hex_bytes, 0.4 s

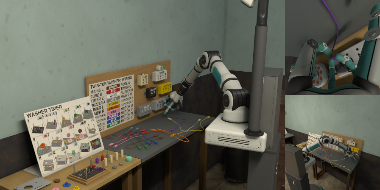R 190 667 2499, -49 81 34, -66 -59 46, 15, tips 0 -16 132, 113 -36 129, 10 10 130, -11 11 131, -113 -37 129. Base. Camera 721, 0 22 97, 100 0 0

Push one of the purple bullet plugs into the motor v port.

80184B82569B7F2817E138007F180980080080080E81B81E7F381281E800800800800800800
